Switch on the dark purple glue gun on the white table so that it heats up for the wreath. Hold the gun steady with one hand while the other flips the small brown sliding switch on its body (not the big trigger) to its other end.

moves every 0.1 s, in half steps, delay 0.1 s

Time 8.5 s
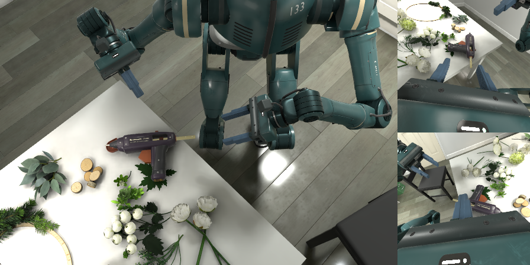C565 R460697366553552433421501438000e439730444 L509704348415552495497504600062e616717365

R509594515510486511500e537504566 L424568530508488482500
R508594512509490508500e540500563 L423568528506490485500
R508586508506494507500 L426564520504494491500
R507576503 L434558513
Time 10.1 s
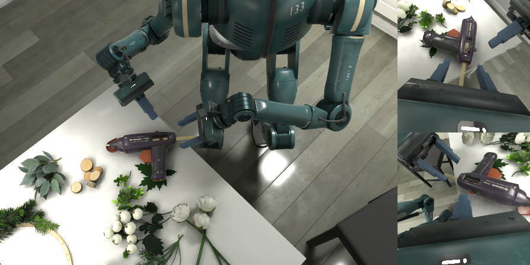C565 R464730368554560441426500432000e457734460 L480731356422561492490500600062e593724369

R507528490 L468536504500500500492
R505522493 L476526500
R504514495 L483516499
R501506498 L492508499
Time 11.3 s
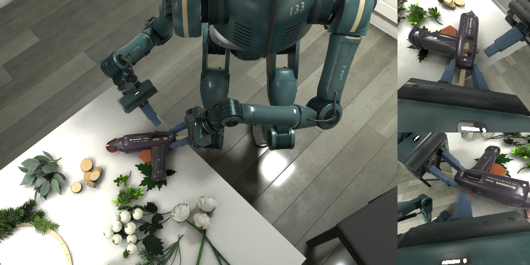C565 R465735366554560441426500432000e459735461 L474737356421561493491500600037e589725371

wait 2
R509504499501498498500
R517508496
R515512491500498500500
R507510490
R500508489
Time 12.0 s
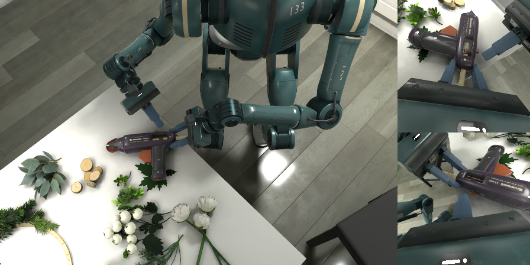C565 R468736365555560442427500431000e460736460 L474737356421561493491500600037e589725371

R497506492
R493502495
R491500496
R488500497
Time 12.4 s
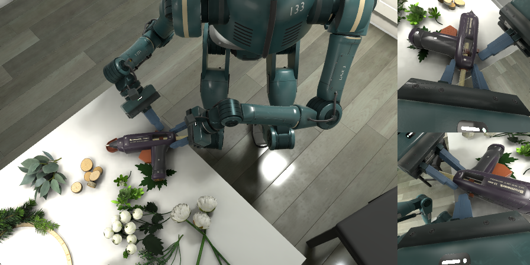C565 R467737363555560442427500431000e459736459 L474737356421561493491500600037e589725371

R486500498
R486500498
R489500500
R492500499
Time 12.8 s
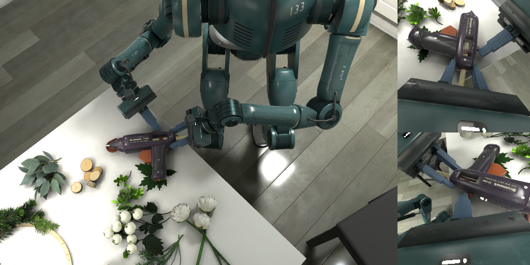C565 R464737363555560442428500431000e458736458 L474737356421561492490500600037e589725371

R494500499
hold
hold
R493494506 L500500500500500500525
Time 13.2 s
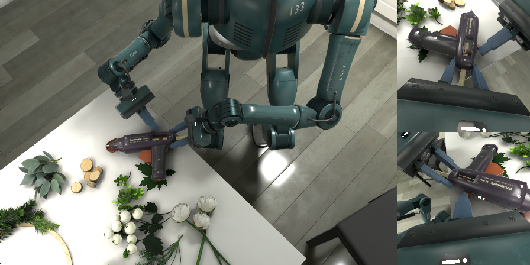C565 R463737363555560442428500431000e457736458 L474737356421561492490500600037e589725371

R486486512 L502498501
R475472518 L510492502
R467460521500500500540 L523482503500500500540
R461454520500500500540 L541464505
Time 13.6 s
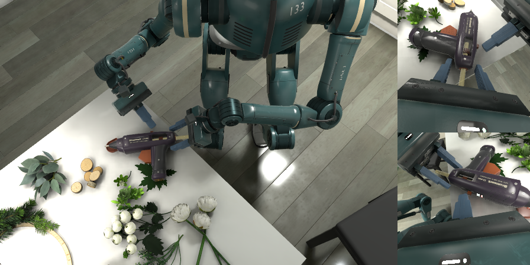C565 R459733365555560442427500431000e454734459 L476736356421561492490500600063e590725371

R459452515500500500540 L557448509
R458452510500500500540 L564440512
R459450509500498500540 L565436515
R459450504500500500534 L563436516
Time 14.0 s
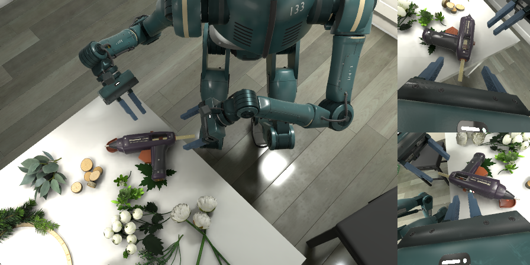C565 R450723369555560442427500431030e446730457 L488725358421561492490500600090e600723368

R461452500500500500500 L558438516
R470464500e461470499 L542452514
R481476498e470472509 L526470511
R492490499e486484507 L511484505
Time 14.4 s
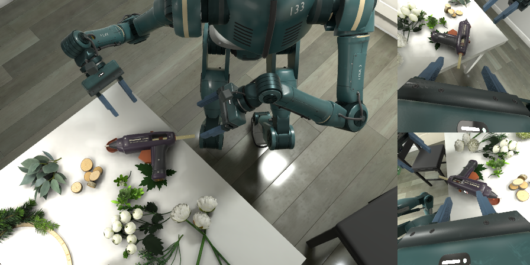C565 R443714369555560442428500431059e438724456 L498714361421561492490500600090e605720366

hold
R500500500
hold
hold
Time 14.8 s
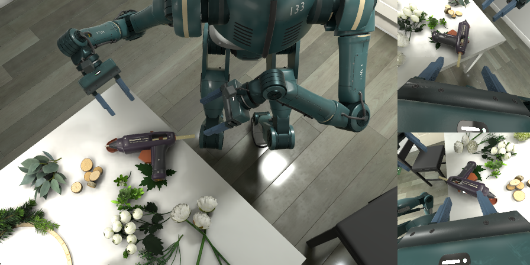C565 R442713369555560442428500431059e437724456 L499712362422562492490500600090e605720366

hold
hold
hold
hold
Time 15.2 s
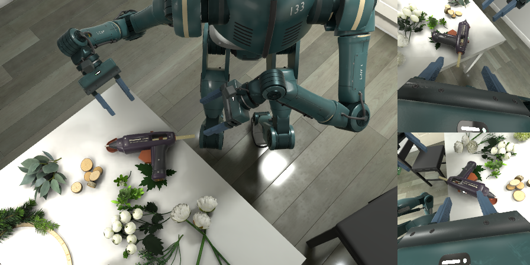C565 R442713369555560442428500431059e437724456 L499712362422562492490500600090e605720366

hold
hold
hold
hold
